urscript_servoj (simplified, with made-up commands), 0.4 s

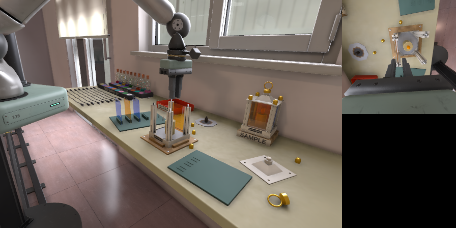R joints -40 41 -24 90 19 53 42, 566 227 900, 0 0 -100, -54 -84 0, 17. Torso joints 497. Base. Camera 715 -400 1052, -23 91 -33, 96 26 5
servoj([-0.6984, 0.7189, -0.4238, 1.5684, 0.3400, 0.9251, 0.7360])
rq_move(216)
set_torso([0.497])
set_base([0.000, 0.000, 0.0000])

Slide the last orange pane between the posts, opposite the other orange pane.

servoj([-0.8963, 0.5914, -0.4692, 1.8202, 0.3501, 0.8148, 0.9060])
set_torso([0.498])
set_base([0.000, 0.000, -0.0002])
